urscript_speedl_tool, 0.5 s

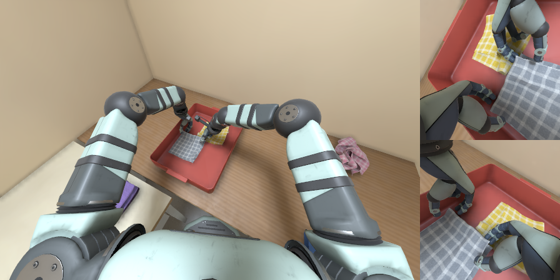R -37 599 422, -53 80 -28, 25 46 85, 34, tips 13 15 105, 20 62 105, 5 63 105, -8 34 55. L -139 597 475, -32 85 -41, -51 -52 -68, 35, tips 13 -15 104, 20 -63 105, 5 -63 105, -8 -34 55. Base. Head 5 55. Camera 638, 0 82 57, 100 0 0

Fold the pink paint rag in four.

speedl(in_tool([0.012, 0.004, -0.034, -0.09, -0.02, -0.03]), a=5) # right
rq_move(145) # right
set_thumb([0.000, 0.000, 0.000]) # right
set_index([0.000, 0.000, 0.000]) # right
set_middle([0.000, 0.000, 0.000]) # right
set_ring([0.000, 0.000, 0.000]) # right
speedl(in_tool([-0.004, -0.003, -0.036, 0.08, -0.02, -0.01]), a=5) # left
rq_move(146) # left
set_thumb([0.000, 0.000, 0.000]) # left
set_index([0.000, 0.000, 0.000]) # left
set_middle([0.000, 0.000, 0.000]) # left
set_ring([0.000, 0.000, 0.000]) # left
set_base([0.000, 0.000, 0.000])
set_head([0.00, 0.00])
